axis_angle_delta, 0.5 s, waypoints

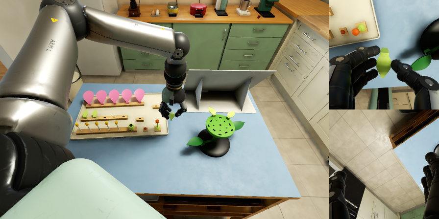R 463 -376 482, 0 0 -100, 0 100 0, 126, tips 0 -75 145, 23 74 147, 0 74 147, -23 74 147. L 524 272 181, -3 0 -100, 36 -93 -1, 22, tips 0 20 144, 23 -16 146, 0 -20 147, -23 -17 146. Base. Head 34 48. Camera 121 44 718, 56 37 -74, 55 -83 0

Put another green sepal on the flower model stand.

right position: 0.0 -0.1 -0.1; rotation: 0.92 -0.39 0.10 0.1
left position: 2.6 -9.5 2.0; rotation: -0.01 0.00 -1.00 49.5; gripper: 0.8; thumb: 0.0 -0.2 -0.1; index: 0.0 0.0 0.0; middle: 0.0 0.4 -0.1; ring: 0.0 -0.1 0.0
base: 0.0 0.0 0.0
head: 0.1 0.0
